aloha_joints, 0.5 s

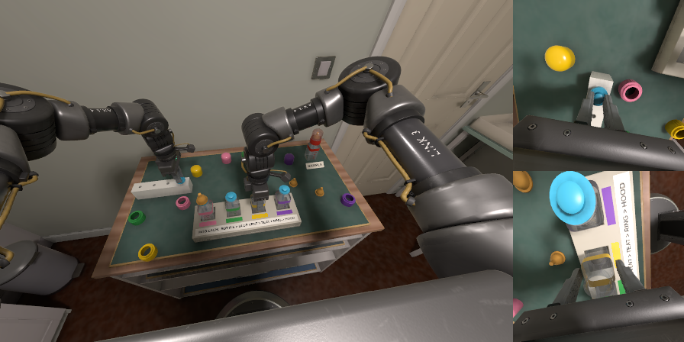R joints 100 7 -114 105 -66 4 95, 464 -65 103, 0 0 -100, -100 -2 0, 61. L joints 101 19 -127 75 -60 18 -124, 617 240 94, 0 0 -100, -100 1 0, 18. Torso joints 753. Base. Camera 128 -11 637, 66 -9 -75, -14 -99 0
[1.755, 0.338, -2.209, 1.307, -1.047, 0.315, -2.157, 0.16, 1.748, 0.127, -1.988, 1.832, -1.145, 0.074, 1.662, 0.56, 0.753, 0.000, 0.000, 0.000]

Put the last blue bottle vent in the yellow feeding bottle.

[1.844, 0.352, -2.189, 1.351, -1.108, 0.362, -2.150, 0.11, 1.823, 0.146, -1.934, 1.875, -1.186, 0.146, 1.689, 0.56, 0.753, 0.000, 0.000, 0.000]
